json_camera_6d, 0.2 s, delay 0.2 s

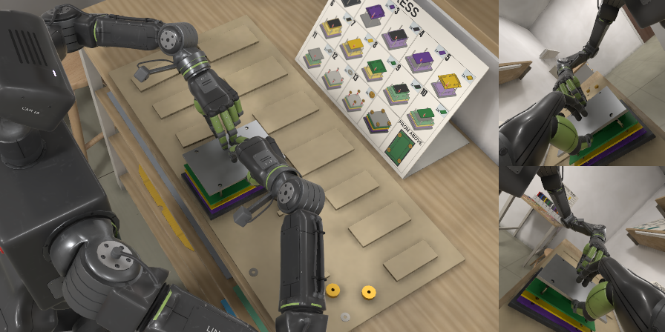R -11 2 1331, -20 16 97, -47 -88 5, 32, tips 14 22 125, 24 69 126, 6 70 126, -10 40 66, -22 39 59. L -55 -58 1375, 29 80 53, -46 -38 81, 33, tips 15 -22 125, 24 -69 126, 6 -70 126, -10 -40 66, -21 -39 60. Base. Camera 1191, 0 -58 -81
{"right": {"position": [-0.011, 0.002, 1.331], "rotation": [-0.863, 0.439, -0.249, -0.465, -0.884, 0.054], "gripper": 0.032, "thumb": [0.014, 0.022, 0.125], "index": [0.024, 0.069, 0.126], "middle": [0.006, 0.070, 0.126], "ring": [-0.010, 0.040, 0.066], "little": [-0.022, 0.039, 0.059]}, "left": {"position": [-0.055, -0.058, 1.375], "rotation": [-0.842, 0.474, -0.256, -0.457, -0.376, 0.806], "gripper": 0.033, "thumb": [0.015, -0.022, 0.125], "index": [0.024, -0.069, 0.126], "middle": [0.006, -0.070, 0.126], "ring": [-0.010, -0.040, 0.066], "little": [-0.021, -0.039, 0.060]}, "base": [0.000, 0.000, 0.000]}

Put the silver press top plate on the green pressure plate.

{"right": {"position": [-0.016, 0.003, 1.342], "rotation": [-0.860, 0.429, -0.275, -0.454, -0.890, 0.031], "gripper": 0.018, "thumb": [0.017, 0.049, 0.117], "index": [0.024, 0.069, 0.126], "middle": [0.006, 0.070, 0.126], "ring": [-0.011, 0.040, 0.066], "little": [-0.021, 0.039, 0.059]}, "left": {"position": [-0.053, -0.047, 1.377], "rotation": [-0.843, 0.460, -0.277, -0.465, -0.366, 0.806], "gripper": 0.018, "thumb": [0.018, -0.052, 0.116], "index": [0.024, -0.069, 0.126], "middle": [0.006, -0.070, 0.126], "ring": [-0.010, -0.040, 0.066], "little": [-0.021, -0.039, 0.060]}, "base": [0.000, 0.000, 0.000]}
